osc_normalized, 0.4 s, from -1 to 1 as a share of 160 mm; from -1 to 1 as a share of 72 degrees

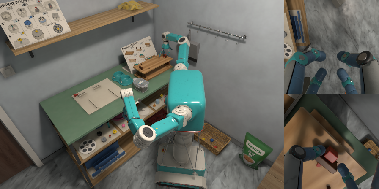R 221 -809 147, 1 -5 -100, -77 64 -4, 32, tips 0 -23 123, 96 0 108, 0 22 123, -96 0 108. L 367 273 239, 0 -1 -100, -100 -8 0, 29, tips 0 21 123, 21 0 123, 0 -21 123, -21 0 123. Base. Camera 78 1113 1167, 18 -75 -64, -98 -17 -7

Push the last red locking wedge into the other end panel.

[0.023, 0.087, 0.172, 0.000, 0.000, 0.000, 0.49, 0.000, 0.000, 0.000, 0.000, 0.000, 0.000, 0.000, 0.000, 0.000, 0.000, 0.000, 0.000, 0.000, 0.000, 0.000, 0.000, 0.000, 0.000, 0.54, 0.000, 0.000, 0.000, 0.000, 0.000, 0.000, 0.000, 0.000, 0.000, 0.000, 0.000, 0.000, 0.000, 0.000, 0.000]
